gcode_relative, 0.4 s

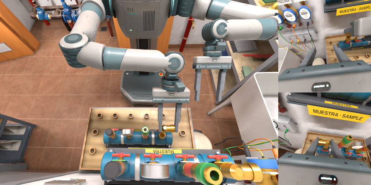R 720 134 229, 72 2 -69, 3 -100 0, 50. L 595 296 255, 79 2 -61, 3 -100 1, 76. Base. Camera 835 49 796, -43 -6 -90, -5 100 -4

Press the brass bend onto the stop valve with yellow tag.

T1 G91 G1 X3.5 Y0.6 Z-7.4 A0.0 B0.0 C0.0 S40.2
T2 G91 G1 X0.0 Y-0.4 Z0.1
